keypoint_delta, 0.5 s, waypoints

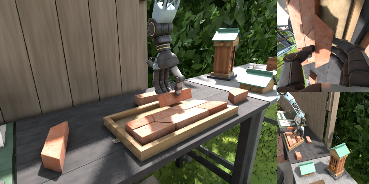R 137 255 737, 16 96 -24, -53 29 80, 48, tips 0 -36 176, 30 35 178, 0 35 178, -30 35 178. Base. Camera 363, -1 33 95, 100 4 0

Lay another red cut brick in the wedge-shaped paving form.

R504534500492503511508495487t500531488i500482495m500482495r500481495 B500500500
